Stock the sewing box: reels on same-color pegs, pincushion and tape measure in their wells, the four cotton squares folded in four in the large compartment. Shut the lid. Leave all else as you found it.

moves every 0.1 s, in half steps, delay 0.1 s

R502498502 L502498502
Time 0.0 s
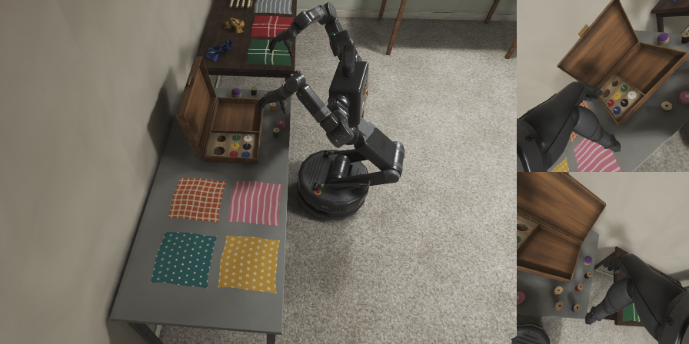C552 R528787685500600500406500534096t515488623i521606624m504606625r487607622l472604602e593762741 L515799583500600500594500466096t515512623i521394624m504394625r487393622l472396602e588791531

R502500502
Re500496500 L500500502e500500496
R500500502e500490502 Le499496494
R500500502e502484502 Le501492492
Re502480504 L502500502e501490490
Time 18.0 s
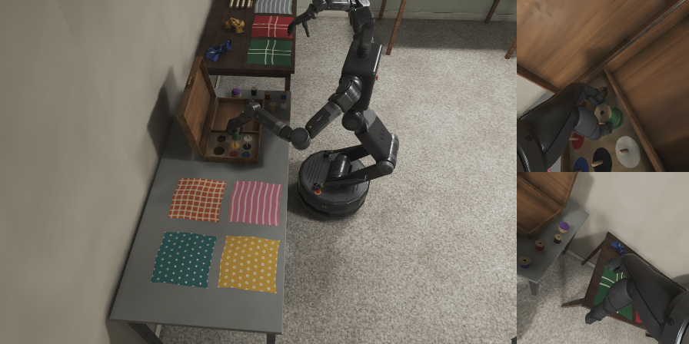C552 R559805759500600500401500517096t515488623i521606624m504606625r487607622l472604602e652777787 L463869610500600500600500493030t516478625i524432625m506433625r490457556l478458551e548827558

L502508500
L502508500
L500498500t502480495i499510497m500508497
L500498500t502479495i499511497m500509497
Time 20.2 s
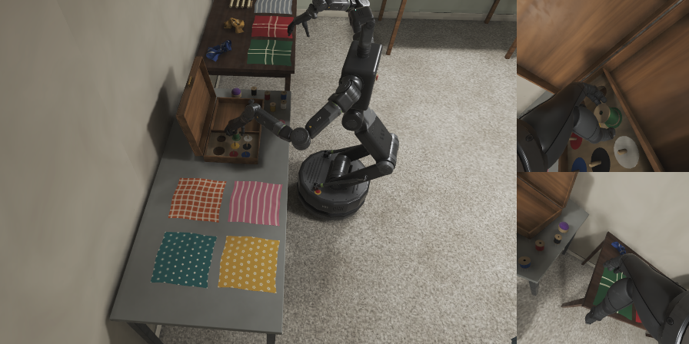C552 R559805759500600500401500517096t515488623i521606624m504606625r487607622l472604602e652777787 L463869610500600501600500493055t515488625i524419625m506418626r490460565l478461559e548827558

Lr500499502
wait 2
L500490500
L502478500
L502460500
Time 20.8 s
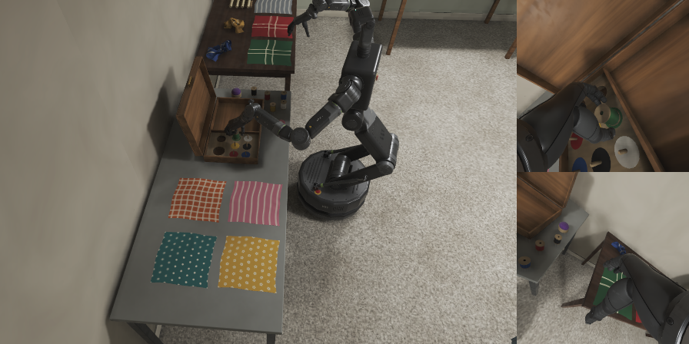C552 R558805759500600500401500517096t515488623i521606624m504606625r487607622l472604602e652777787 L463867610500600501600500493055t515488625i524419625m506418626r490460566l478461559e548826558

L502446500
L507434507500502500500
L518432516500506500500
L533452531500510500500
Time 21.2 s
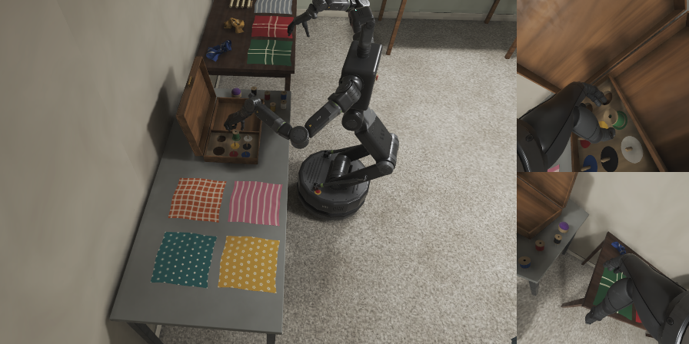C552 R558805759500600500401500517096t515488623i521606624m504606625r487607622l472604602e652777787 L464855612500600500600500491055t515488625i524419625m506418626r490460566l478461559e547823557

L546476544500512498500
L553494553500514498500
L553498553500516500500
L553500555500516500500
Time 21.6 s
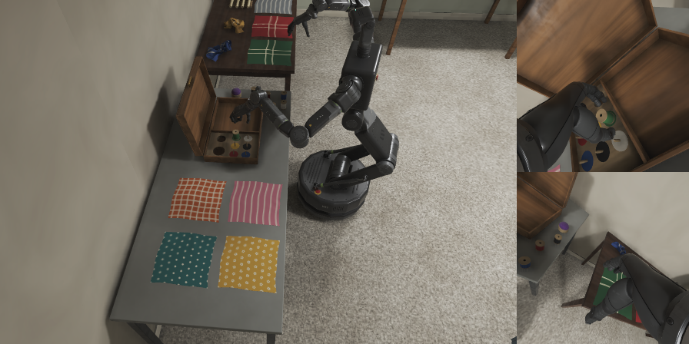C552 R559805759500600500401500517096t515488623i521606624m504606625r487607622l472604602e652777787 L476853623500600500598500480055t515488625i524419625m506418626r490460566l478461559e547823557

L553500553500516500500
L553500553500516500500
L553500553500514498500e495504509
L553502553500514498500
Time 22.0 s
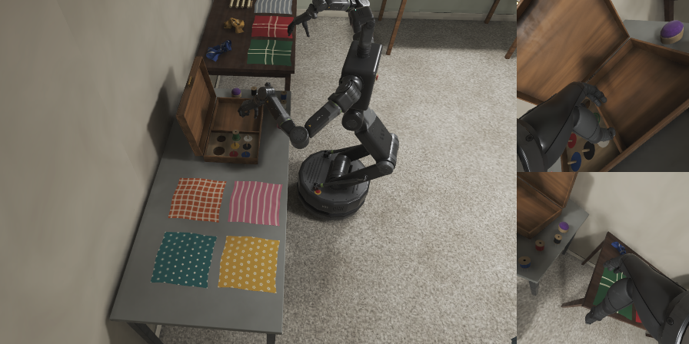C552 R559805759500600500401500517096t515488623i521606624m504606625r487607622l472604602e652777787 L485853633500600500596500471055t515488625i524419625m506418626r490460566l478461559e547825559

L551500551500516500500
L553500553500516500500
L553500553500516500500
L553500553500514500500
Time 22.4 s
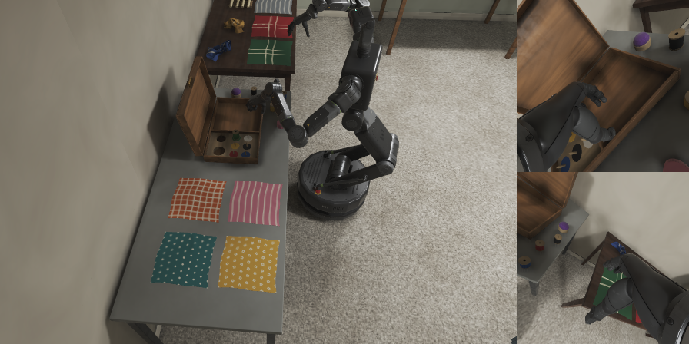C552 R559805759500600500401500517096t515488623i521606624m504606625r487607622l472604602e652777787 L496853644500600500592500460055t515488625i524419625m506418626r490460566l478461559e545827563

L553502551500514500500
L553500553500516498500
L551500551500516498500
L553500553500516500500
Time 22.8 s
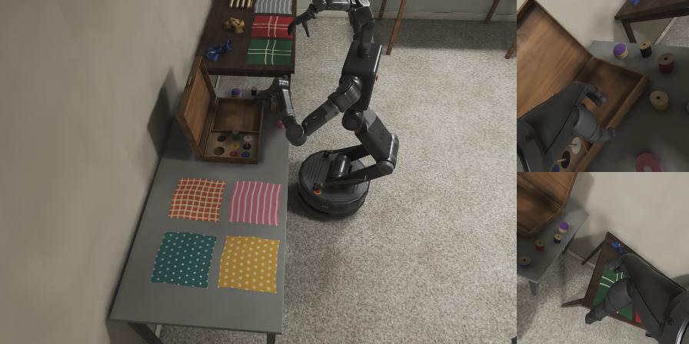C552 R559805759500600500401500517096t515488623i521606624m504606625r487607622l472604602e652777787 L507854655500600499587499451055t515488625i524419625m506418626r490460566l478461559e543831569

L553500551502514500500
L553500551502514500500
L551500551500516500500
L553500553500516500500
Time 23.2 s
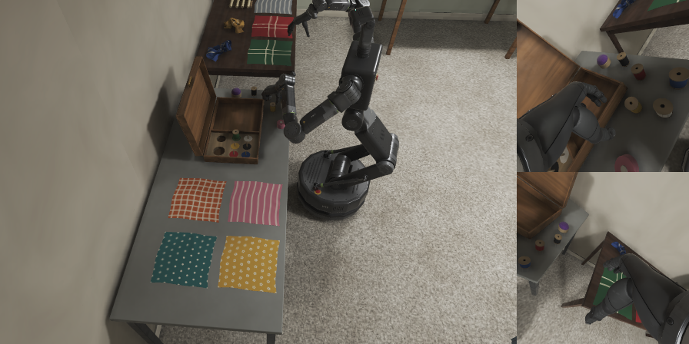C552 R559805759500600500401500517096t515488623i521606624m504606625r487607622l472604602e652777787 L518854666500600500581500442055t515488625i524419625m506418626r490460566l478461559e542834577

L553500551500514500500e490506545
L553502551500514500500
L551504549500516500500
L549522546500514500500
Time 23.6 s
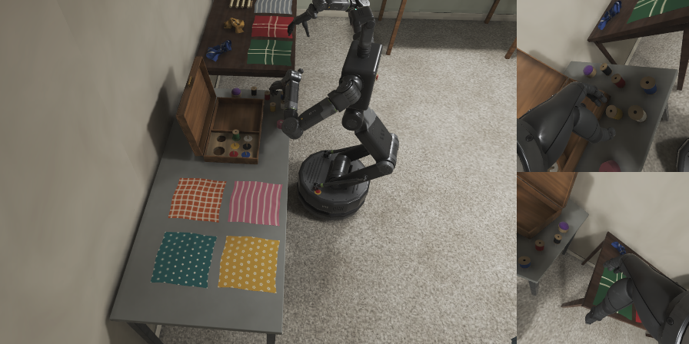C552 R559805759500600500401500517096t515488623i521606624m504606625r487607622l472604602e652777787 L529855676500600499575500433055t515488625i524419625m506418626r490460566l478461559e540836587

L540540538500512500500
L524560522
L511572507
L502570498
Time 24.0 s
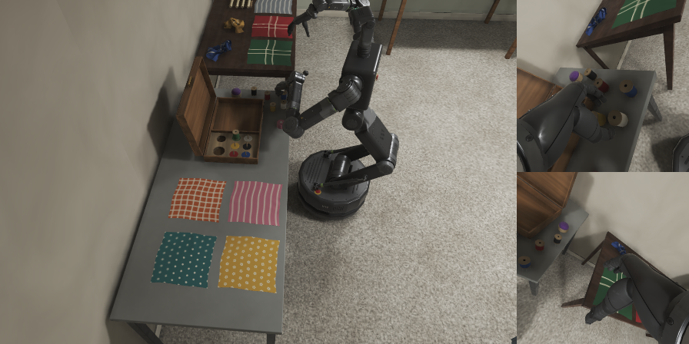C552 R559805759500600499401500517096t515488623i521606624m504606625r487607622l472604602e652777787 L534866682500600499571499430055t515488625i524419625m506418626r490460566l478461559e544842590

L500558498
L500538498
L500524498
L500510498
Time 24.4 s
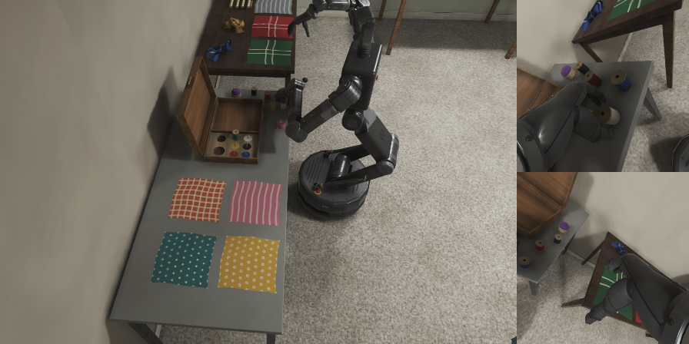C552 R559805759500600500401500517096t515488623i521606624m504606625r487607622l472604602e652777787 L534875682500600499571499430055t515488625i524419625m506418626r490460566l478461559e547845588

hold
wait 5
L498498496
hold
L500500498
